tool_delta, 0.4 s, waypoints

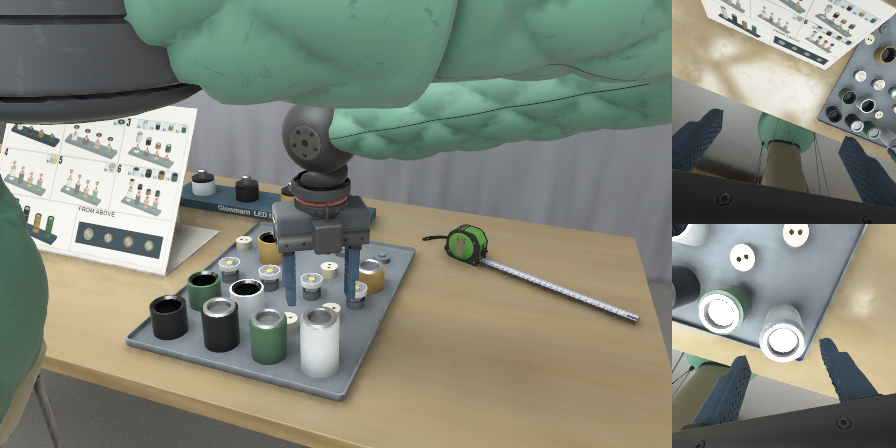R -14 386 615, 0 100 0, 97 0 23, 66. L -437 28 852, 0 100 0, 99 0 -16, 110. Camera 511, 1 43 90, 100 -1 0

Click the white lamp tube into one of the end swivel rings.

R501500546 L500500500500500500500
